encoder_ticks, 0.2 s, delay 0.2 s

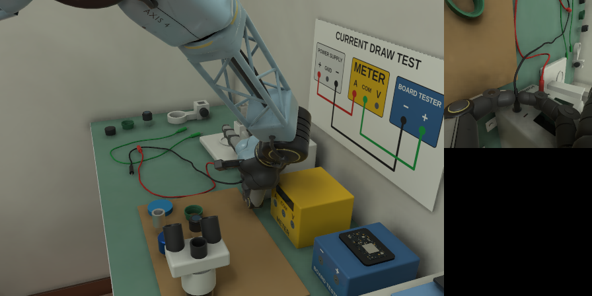R joints 58 69 37 88 13 39 -107, 751 -235 806, 31 61 -72, 44 58 68, 3, tips 0 -17 156, 30 126 156, 0 10 159, -30 125 156. Torso joints 549. Camera 101 -793 1321, 64 62 -45, 69 -72 -1
2710,2838,2464,3051,2199,2492,833,3,0,-17,156,30,126,156,0,10,159,-30,125,156,549

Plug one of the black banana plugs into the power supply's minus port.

2703,2844,2460,3034,2195,2518,837,3,0,-18,156,30,127,155,0,10,160,-30,125,156,549
